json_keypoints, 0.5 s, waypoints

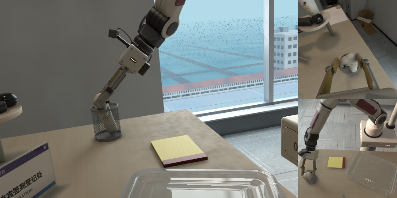R 453 -497 124, 69 -13 -71, -18 -98 1, 65. Camera 469 354 325, -17 -95 -25, -97 20 -10
{"arm": {"points": [370.8, -481.4, 209.9, 460.8, -455.5, 123.7, 445.8, -539.1, 124.7]}}

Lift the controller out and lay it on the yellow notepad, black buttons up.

{"arm": {"points": [373.6, -482.2, 238.8, 462.9, -461.0, 152.7, 449.5, -535.3, 153.7]}}
